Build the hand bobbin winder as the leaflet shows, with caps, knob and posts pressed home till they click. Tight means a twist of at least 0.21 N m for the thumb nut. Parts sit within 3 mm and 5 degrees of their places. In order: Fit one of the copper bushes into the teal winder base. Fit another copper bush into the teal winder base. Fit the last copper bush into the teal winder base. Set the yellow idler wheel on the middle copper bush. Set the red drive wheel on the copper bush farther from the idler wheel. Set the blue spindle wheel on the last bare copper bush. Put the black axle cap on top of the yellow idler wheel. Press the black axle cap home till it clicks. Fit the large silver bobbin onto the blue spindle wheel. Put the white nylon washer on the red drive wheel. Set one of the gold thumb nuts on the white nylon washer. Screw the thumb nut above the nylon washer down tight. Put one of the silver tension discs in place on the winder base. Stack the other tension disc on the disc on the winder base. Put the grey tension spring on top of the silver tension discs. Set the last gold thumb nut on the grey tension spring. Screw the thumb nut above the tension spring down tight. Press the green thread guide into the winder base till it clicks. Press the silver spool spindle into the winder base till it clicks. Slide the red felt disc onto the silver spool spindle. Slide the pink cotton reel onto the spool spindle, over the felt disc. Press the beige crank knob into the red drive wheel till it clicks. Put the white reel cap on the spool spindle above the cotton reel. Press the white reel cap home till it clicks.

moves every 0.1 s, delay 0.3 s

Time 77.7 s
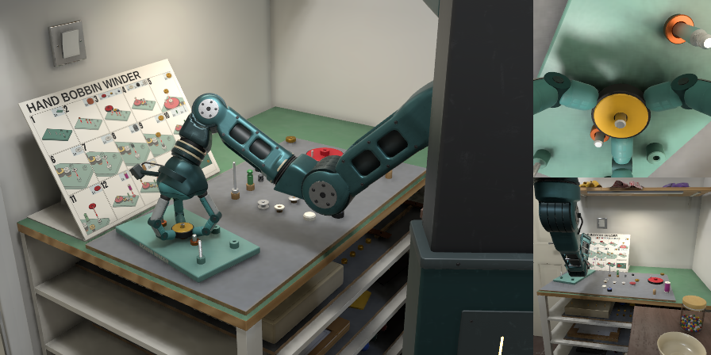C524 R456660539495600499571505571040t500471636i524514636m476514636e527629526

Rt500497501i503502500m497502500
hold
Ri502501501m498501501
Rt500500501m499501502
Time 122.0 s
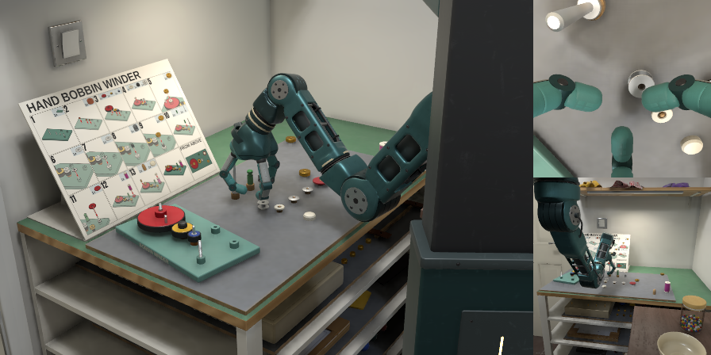C524 R493658577500600500598500480035t500474636i522513636m478513636e547639535

hold
hold
R500507499
R500515499
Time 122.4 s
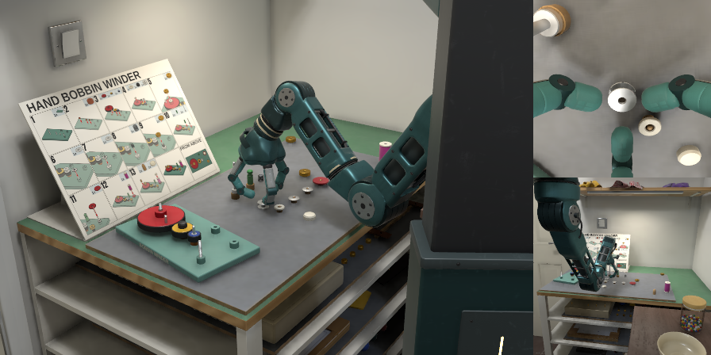C524 R495661578500600499597500476035t500474636i522513636m478513636e549641535

R500514500
R500508500
hold
R500501500
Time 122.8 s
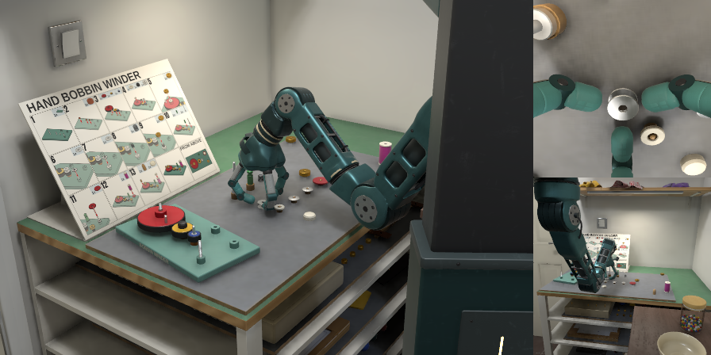C524 R495665578500600500597500476035t500474636i522513636m478513636e551642533

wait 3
Rt500507500i496498500m504498500
hold
Ri496498500m504497500
Rt500504500i496498500m504497500
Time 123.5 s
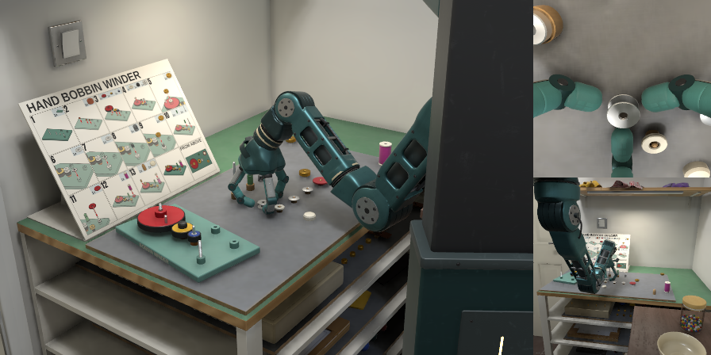C524 R495666578500600500597500476034t500475637i522513636m478513636e551642533

Rt500503500i496498500m504498500
Rt500503500i496498500m504498500
Rt500499498i498499498m502499498
Rt500501497i496498496m504498496
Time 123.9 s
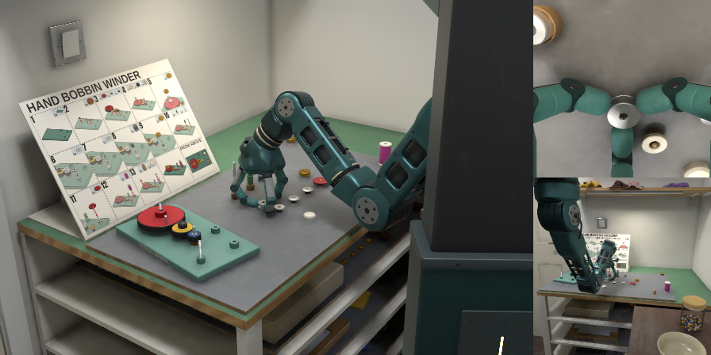C524 R495666578500600500597500476023t500481637i518510636m483510637e551642533

hold
Rt500503499i495497498m505497498
Ri496498499
hold
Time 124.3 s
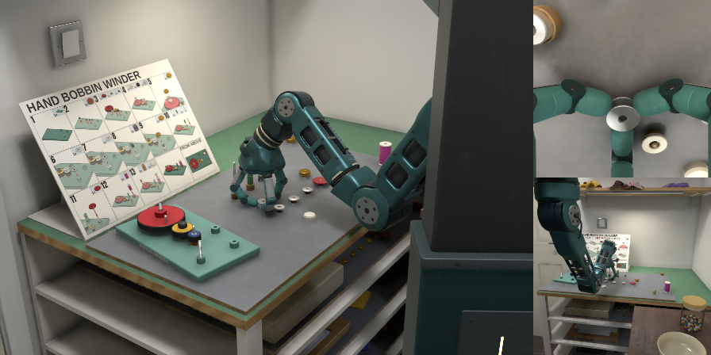C524 R495666578500600500597500476019t500482635i516509635m485509635e551642533

hold
R498488498501499500500
R494476495501498500500
R484474485500494500500
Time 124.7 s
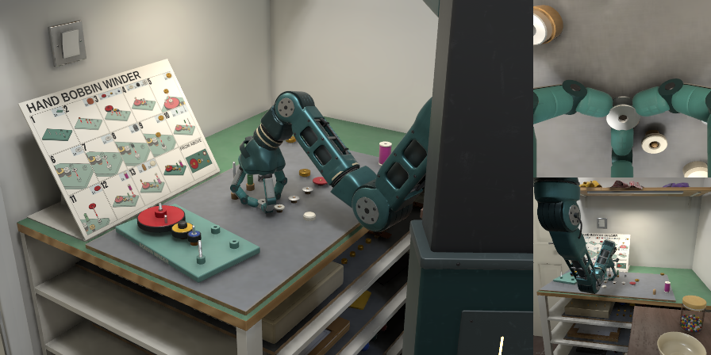C524 R495666578500600500597500476019t500483635i516509636m485509636e551642533

R474479475499490499500
R469485469500488499500
R468489466500487500500
R470490463500487500500
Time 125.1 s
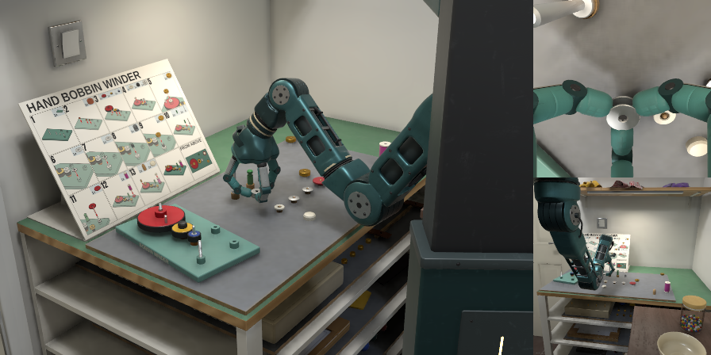C524 R488656572500600500599500485019t500483635i516509636m485509636e544639534

R472490462499487500500
R473490461499487501500
R475490459500487501500
R477490458500487500500i496497497m504497497
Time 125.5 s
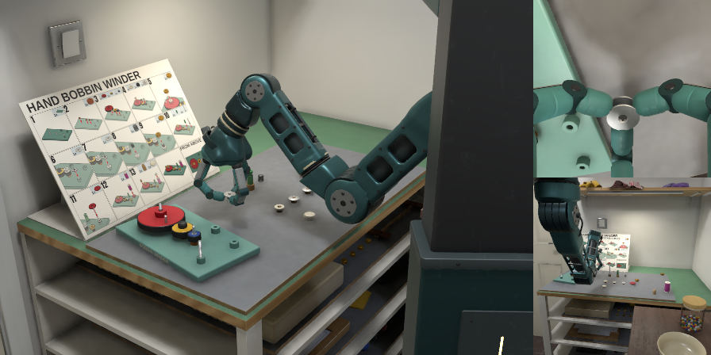C524 R475651556501600500600499504019t500483635i516509636m485509636e536635529

R479492460500488500500
R485500468499490500500
R491507478499493500500
R496507489
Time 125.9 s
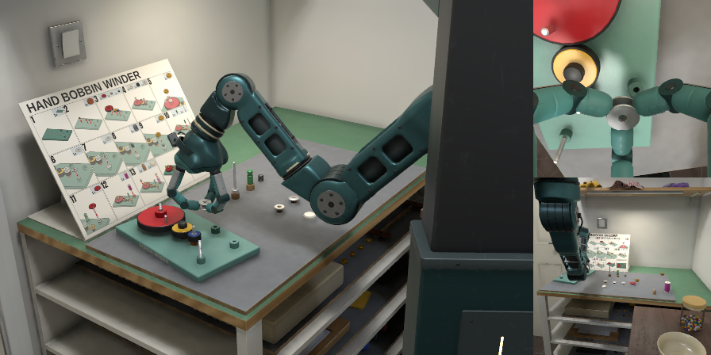C524 R465648538501600501597499523019t500483635i516509636m485509636e528632523

R499503497
R500501500500500501500
hold
Ri496496497m504497497
